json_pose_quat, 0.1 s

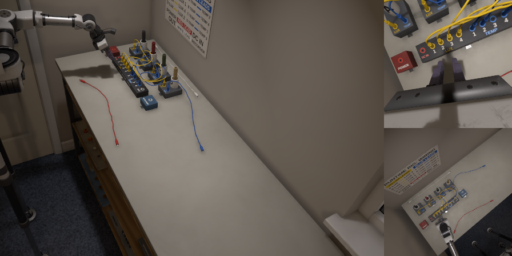R 762 289 960, 43 -7 -90, -17 -99 -1, 21. Base. Camera 228 -1294 2047, 42 59 -69, 86 -49 10
{"arm": {"position": [0.762, 0.289, 0.960], "rotation": [0.015, 0.972, -0.082, 0.222], "gripper": 0.021}, "base": [0.000, 0.000, 0.000]}

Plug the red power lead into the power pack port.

{"arm": {"position": [0.748, 0.283, 0.960], "rotation": [0.017, 0.980, -0.126, 0.154]}}
